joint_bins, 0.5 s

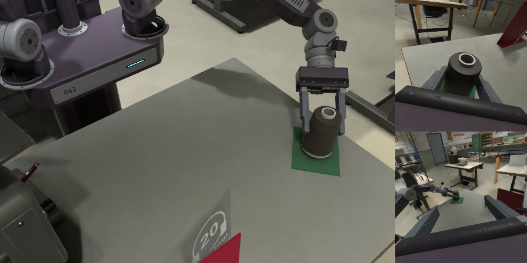R joints 56 -2 94 71 106 78, 372 -225 412, 60 74 -31, 79 -61 7, 110. L joints 28 63 52 69 60 76, 686 281 75, 67 -56 -49, -65 -76 0, 67. Torso joints 474. Camera 983 -297 686, -55 41 -73, 60 80 -1

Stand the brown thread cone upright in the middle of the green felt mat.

128 128 128 128 128 128 255 128 131 129 130 126 124 132 128
